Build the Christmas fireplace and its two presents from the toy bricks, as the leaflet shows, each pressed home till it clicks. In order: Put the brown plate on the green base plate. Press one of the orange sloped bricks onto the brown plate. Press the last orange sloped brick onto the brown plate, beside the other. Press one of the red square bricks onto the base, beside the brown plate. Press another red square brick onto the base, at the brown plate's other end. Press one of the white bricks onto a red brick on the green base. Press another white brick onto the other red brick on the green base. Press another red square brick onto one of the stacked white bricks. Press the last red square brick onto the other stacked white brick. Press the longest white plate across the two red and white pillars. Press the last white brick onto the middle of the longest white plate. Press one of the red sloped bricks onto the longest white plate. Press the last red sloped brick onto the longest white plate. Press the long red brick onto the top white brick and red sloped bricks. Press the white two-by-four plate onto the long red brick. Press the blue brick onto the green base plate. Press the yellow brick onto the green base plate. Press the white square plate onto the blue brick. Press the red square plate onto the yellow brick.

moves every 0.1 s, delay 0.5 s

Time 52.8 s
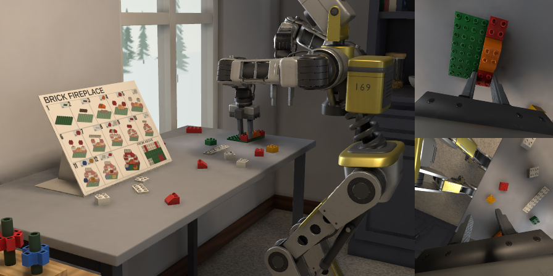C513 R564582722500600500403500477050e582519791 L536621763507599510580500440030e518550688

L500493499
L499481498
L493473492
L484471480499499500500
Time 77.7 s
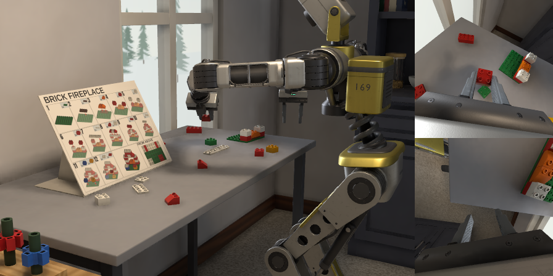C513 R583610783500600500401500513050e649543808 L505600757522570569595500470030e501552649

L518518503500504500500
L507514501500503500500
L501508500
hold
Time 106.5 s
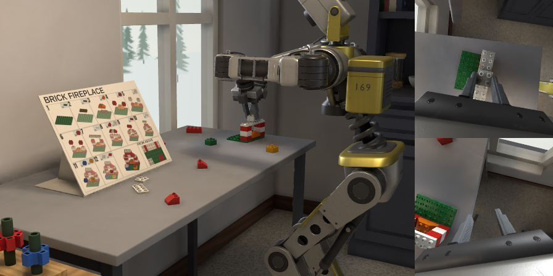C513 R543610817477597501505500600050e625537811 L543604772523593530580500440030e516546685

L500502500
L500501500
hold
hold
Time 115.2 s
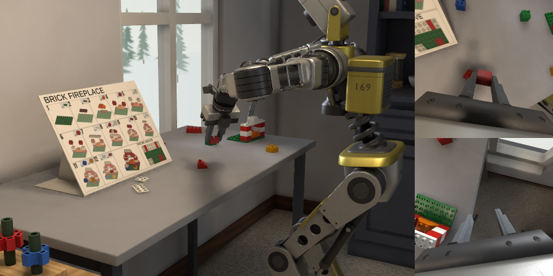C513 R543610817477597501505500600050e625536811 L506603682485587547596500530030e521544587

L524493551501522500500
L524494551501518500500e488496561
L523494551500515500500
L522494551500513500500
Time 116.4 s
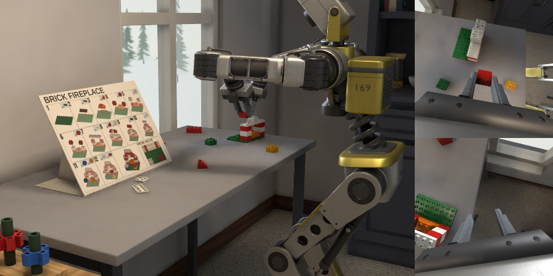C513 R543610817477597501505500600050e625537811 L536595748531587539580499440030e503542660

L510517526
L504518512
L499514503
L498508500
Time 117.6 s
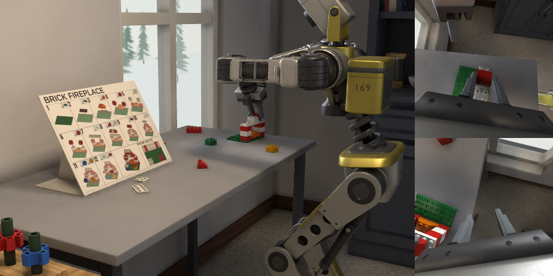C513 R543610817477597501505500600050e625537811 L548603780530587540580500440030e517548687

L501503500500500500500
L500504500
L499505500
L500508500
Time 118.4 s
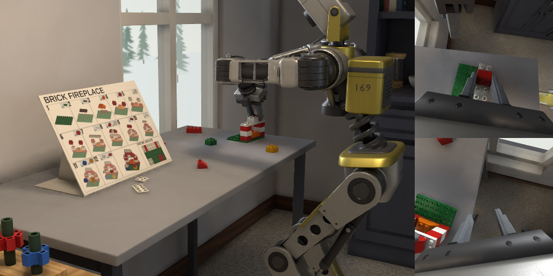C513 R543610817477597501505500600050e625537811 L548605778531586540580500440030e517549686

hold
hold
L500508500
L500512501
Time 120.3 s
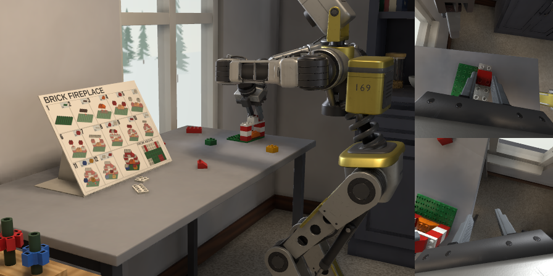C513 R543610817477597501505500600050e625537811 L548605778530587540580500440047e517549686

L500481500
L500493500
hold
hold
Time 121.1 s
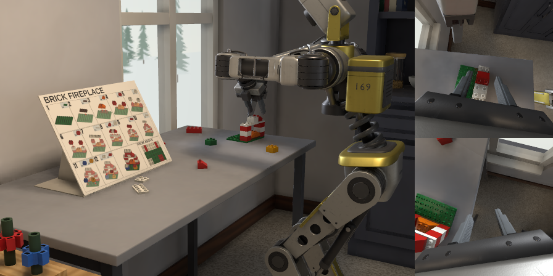C513 R543610817477597501505500600050e625537811 L548599779530587540580500440049e516545686

hold
hold
L500501500
L500503500
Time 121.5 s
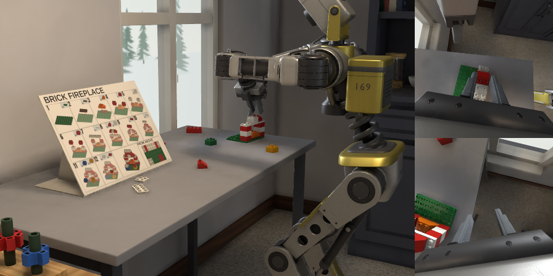C513 R543610817477597501505500600050e625537811 L547598779530587540580500440012e516545686

L500506500
L501509500
L501512501
L501515501
L501515501
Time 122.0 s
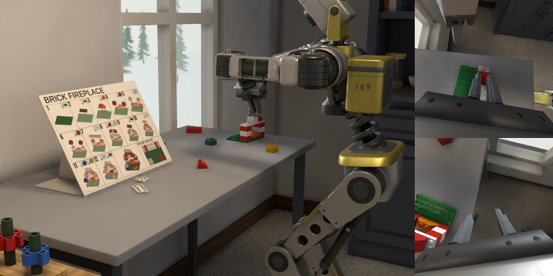C513 R543610817477597501505500600050e625537811 L548599779530587540580500440012e517545686

L501509500
L500502500
L500501499
hold
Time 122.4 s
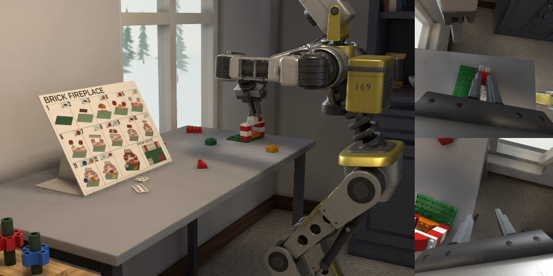C513 R543609817477597501505500600050e625536811 L548600779530586541580500440012e517546686

L500501500
hold
L500499500500500500537
L498489497500498500500
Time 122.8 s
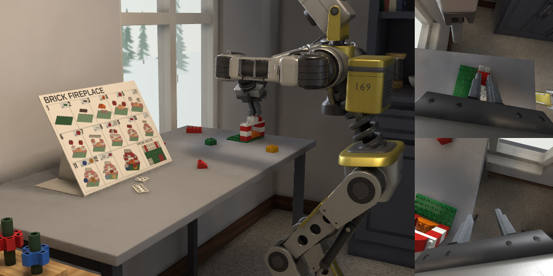C513 R543610817477597501505500600050e625537811 L548600779530586540580500440012e517546686

L495478490500496500500
L487477475499492501500
L479483461498488501500
L474491452498483501500
L472497449498478501500
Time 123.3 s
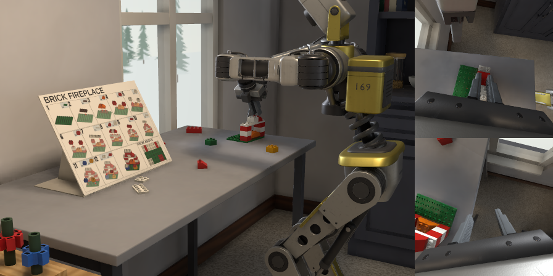C513 R543610817477597501505500600050e625537811 L548600779530587540580500440039e516545686

L472502448497473501500
L472504448495468500500
L471506449494462500500e495478461
L471507449494458500500e499480468
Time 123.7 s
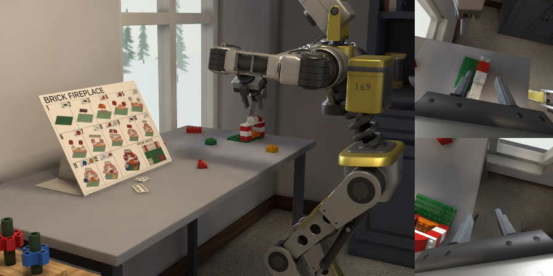C513 R543610817477597501505500600050e625537811 L541591766523587543588500452049e507536671

L472507450494457499500e500485471
L473507451494456498500
L474508451495456498500
L475509450495456497500
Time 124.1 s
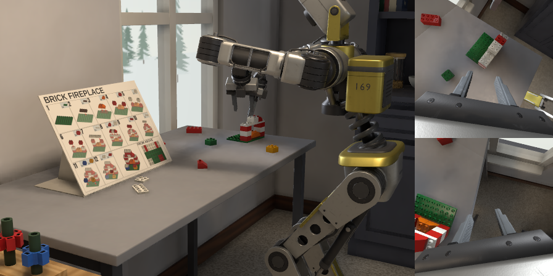C513 R543610817477597501505500600050e625537811 L530592744504590544600500493049e503527652

L475510448495457496500e500500473
L474511447496459496500e501502469
L475512446497463496500e503506463
L476514447498468496500e505510459
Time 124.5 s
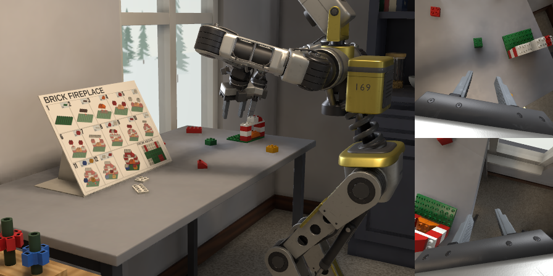C513 R543610817477597501505500600050e625537811 L518595723481593532585499553049e503523640

L477516448499474497500e508512457
L477518451499479498500
L481522459499485498500
L485523468499490499500
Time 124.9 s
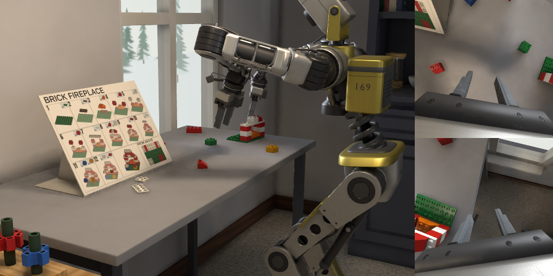C513 R543610817477597501505500600050e625537811 L508599700473595512539500592049e504525626

L491521481499494499500
L496517491500496500500
L499510498500498500500
L500504500
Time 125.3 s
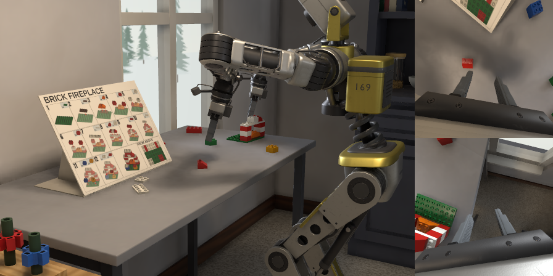C513 R543610817477597501505500600050e625537811 L499606679475597501503500600049e508531609

hold
L500500500
L500501500
L500508500
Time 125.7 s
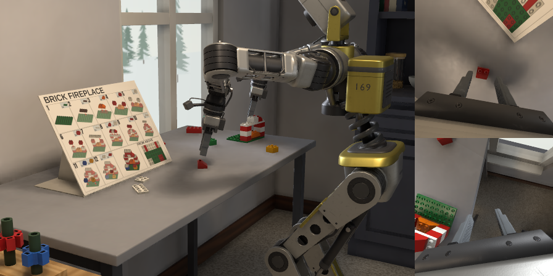C513 R543610817477597501505500600050e625537811 L496615672476597499495500600049e509535605

L500515500
L500517499e498512502
L500515499e499513500
Re498499500 L500510500
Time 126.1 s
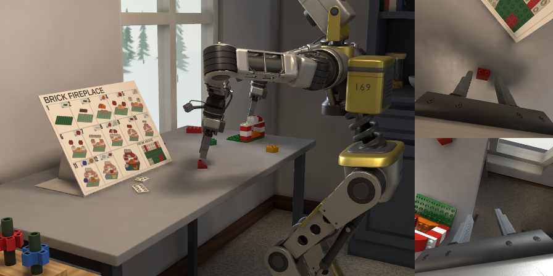C513 R543610817477597501505500600050e625537811 L496615672476597499494500600049e508535605

L500506501
hold
hold
hold
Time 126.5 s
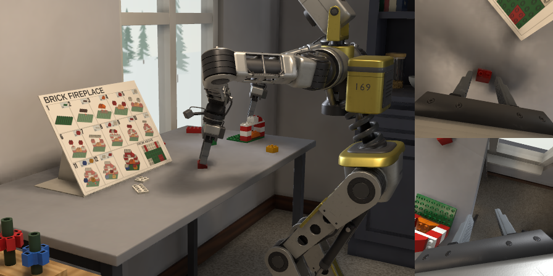C513 R543610817477597501505500600050e625537811 L496622671476597498494500600049e508539606

L500500499500500500460
L500500500500500500460
L500500500500500500462
hold
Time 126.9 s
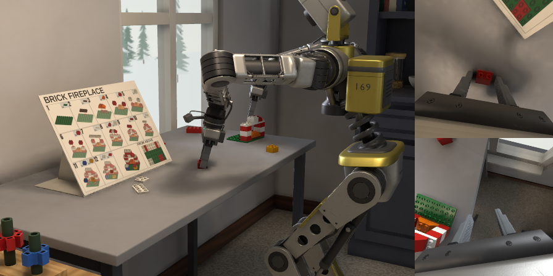C513 R543610817477597501505500600050e625536811 L496623672476597499495500600049e507540607

L500498500
L501488502500501500500
L503476506500503500500
L508469519500508500500
L514470532500513500500
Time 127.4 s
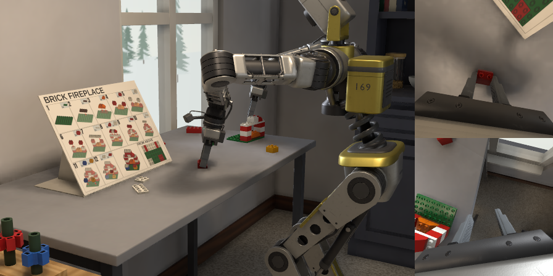C513 R543610817477597501505500600050e625536811 L496623672476597499495500600030e507540607

L518474542500519500500
L520478546500524500500
L521482548500530500500e492486538
L521484549500535500500e494487536
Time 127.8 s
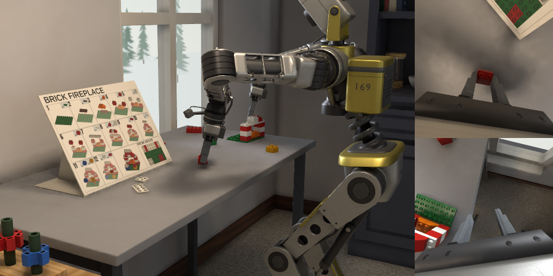C513 R543610817477597501505500600050e625536811 L496617673476597499498500600030e507536607

L521486548501539500500e497491535
L521489545500541499500e498494532
L520490543500542500500
L519491541501542500500
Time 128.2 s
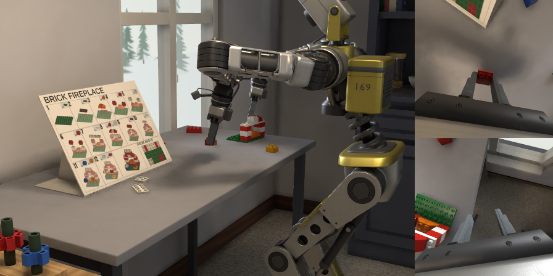C513 R543610817477597501505500600050e625536811 L504606691477597506528500596030e503531622

L519492540501542500500
L520491541500542500500
L522492544500542500500
L522492546501542500500
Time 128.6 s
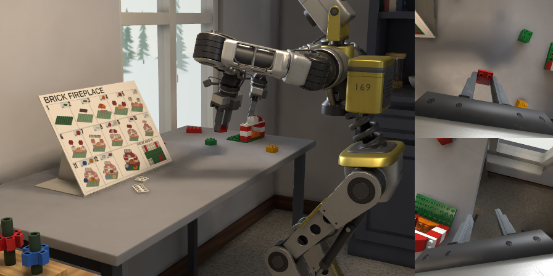C513 R543610817477597501505500600050e625536811 L513600712484597518576500565030e502528637

L523494547501538500500
L523495548500532500500
L523499548500526500500
L522503546501521500500
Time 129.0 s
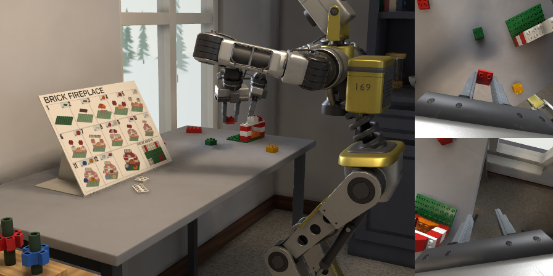C513 R543610817477597501505500600050e625536811 L521596729498597523600500509030e502530651

L518512538501515500500
L512519527501510500500
L505520514501505501500
L501517505501502501500
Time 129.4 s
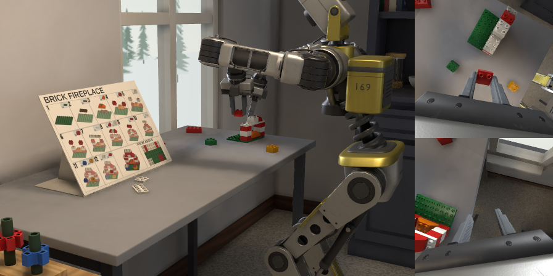C513 R543610817477597501505500600050e625536811 L530594750510597521591499458030e508534671

L499510500
hold
hold
hold
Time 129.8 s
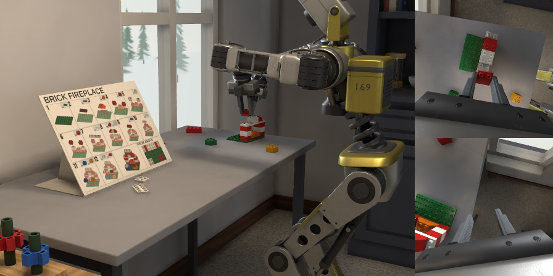C513 R543610817477597501505500600050e625536811 L537600764515597519580499441030e515540684

L501500502
L503500503
L503501503
L501503501
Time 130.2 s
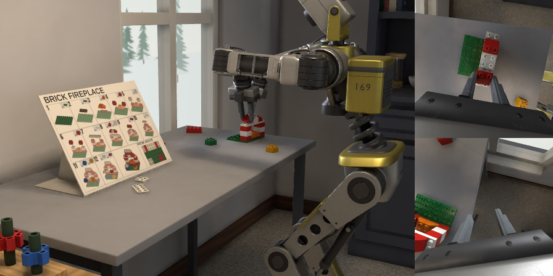C513 R543610817477597501505500600050e625536811 L537603765514597520580500440030e514541684

L500504500
L500503500
L500503500
L500504500
L500508500
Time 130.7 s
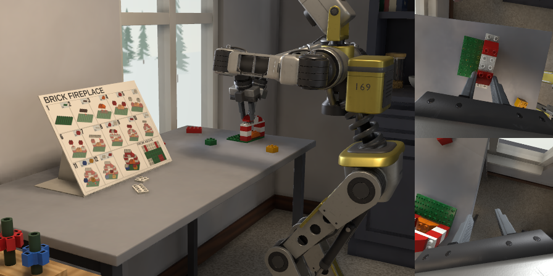C513 R543610817477597501505500600050e625536811 L538603766514597520580500440030e515542685

L500511500
L500507500
L500502500
L500501500
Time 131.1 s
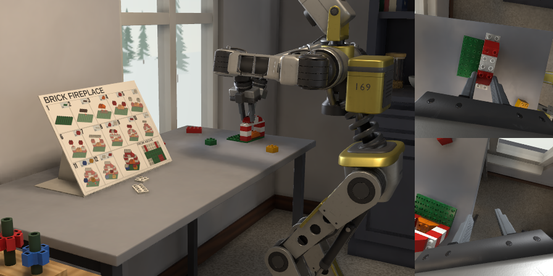C513 R543610817477597501505500600050e625536811 L538605766514597520580500440030e515542685

hold
hold
L500501500499501500519
hold
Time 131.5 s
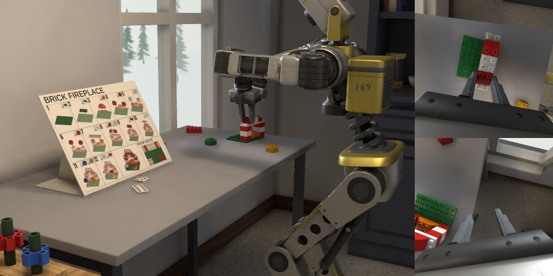C513 R543610817477597501505500600050e625536811 L538606766514597520580500440030e515543685

L500500500500500500500
hold
R493499499 L499493499
R481498497 L498482498500499500500e498487496
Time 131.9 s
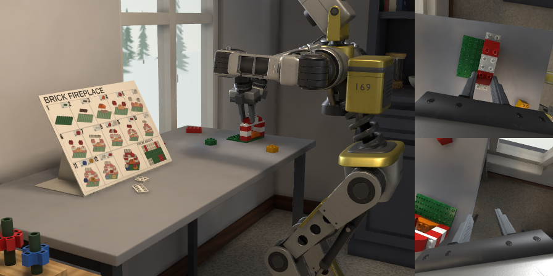C513 R543610817477597501505500600050e625536811 L538606766515597519580500439049e515543685

R467496494500500501500 L492476488500498500500e492481488
R456494491500500502500 L483479472499497500500e483483474
R449493490500500504500 L475486460499496500500
R446493490501500505500 L472493455499495500500
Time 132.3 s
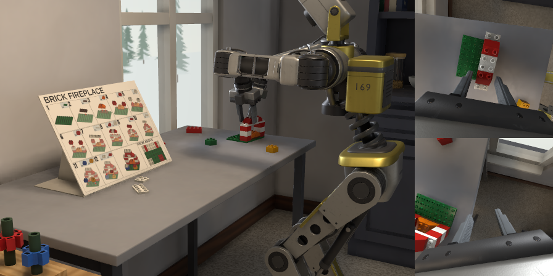C513 R542610817477597501505500600050e624536811 L538605765515597519580500439049e515542685

R445494490501500506500 L472498454499493501500
R445495489501500506500 L472501453498492501500
R446498490500500505500 L471503453497491501500
R446501491500500505500 L471504453497489501500
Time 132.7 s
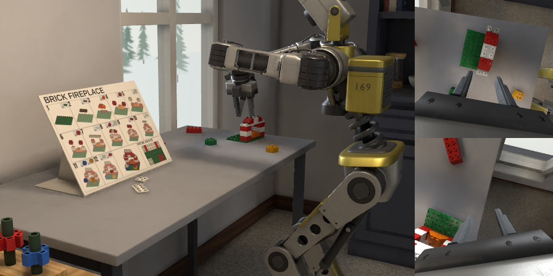C513 R525607814474597501505501600050e608535809 L531597755513597519582500443049e509536674

R452509492501500504500 L471504454497488501500
R462516493501500503500 L471504454497486501500
R476520496 L471506453496485501500e500497458
R488519499 L472506453495484501500e502498459
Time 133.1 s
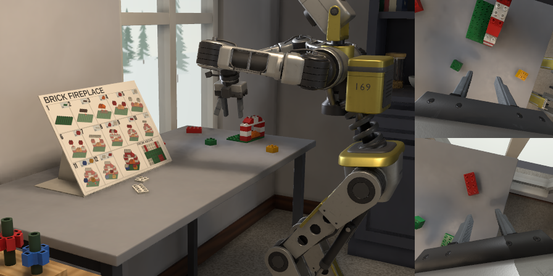C513 R501605809467594501504500600050e590538802 L520596735510598519588500453049e502534654

R496513500 L472506453495483501500e504500461
L472507453496483501500e507500461
R501502500500500501500 L471507453496483501500
L471506453496483500500
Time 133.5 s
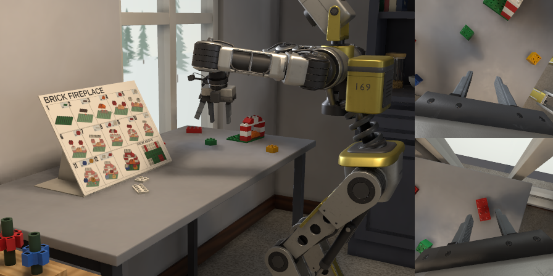C513 R485611805464593501504500600050e575546791 L508598715505599516596500472049e501533635

R500500501 L472506453495484500500
L472507453496485500500
L472507453496486500500
L472507453497488499500
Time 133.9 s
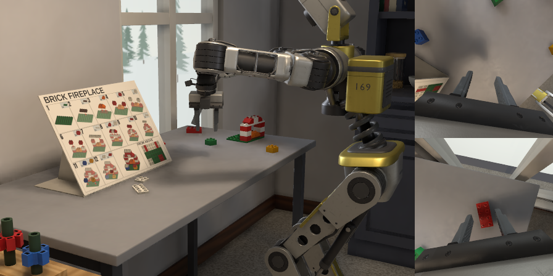C513 R484615805463593501504500600050e573548789 L496601695500599511600500496049e504534618

L472507454497489499500e512502478
L472507453497490500500
L472506454498492500500
R500500500 L473507454498494500500
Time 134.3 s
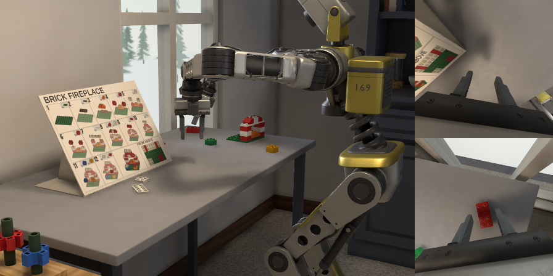C513 R484615805462593501504500600050e574548790 L484604674499600505598500519049e509537605

L475507458499495500500
L478506463499496500500
L482504471499497500500
L487503480
